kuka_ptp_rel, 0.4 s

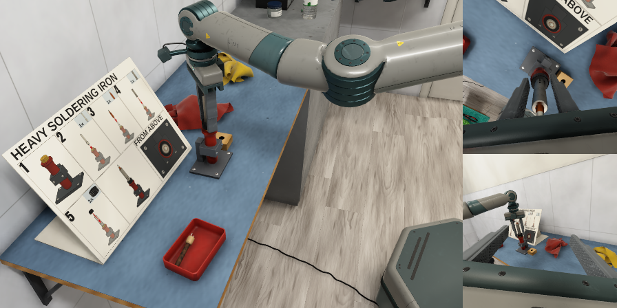R joints 54 45 -65 131 16 -30 -111, 602 -2 331, 60 80 -7, 75 -59 -29, 128. L joints 74 39 -59 51 68 -97 -118, 752 482 142, 0 0 -100, 82 -57 0, 44. Torso joints 762. Camera 225 1134 721, 45 -63 -64, -83 -55 -4

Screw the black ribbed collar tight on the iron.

R: PTP_REL {A1 -0.10, A2 -0.01, A3 0.00, A4 -0.04, A5 -0.08, A6 0.06, A7 -0.02}
L: PTP_REL {A1 -1.29, A2 -0.66, A3 3.53, A4 -0.08, A5 -2.74, A6 -1.11, A7 46.92}
